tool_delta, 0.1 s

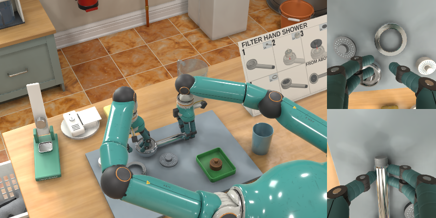R 48 1315 1285, 0 100 0, 42 0 -91, 17, tips 0 -16 145, 12 18 146, -12 18 146. L -126 1244 1149, 9 100 2, -98 9 -18, 24, tips 0 21 145, 12 -20 147, -12 -20 147. Base. Camera 1351, -2 68 73, 100 2 0

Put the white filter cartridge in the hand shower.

R500500500500500500485t500529486i500474487m500474487 L488549499499500500501t500500500m500500500
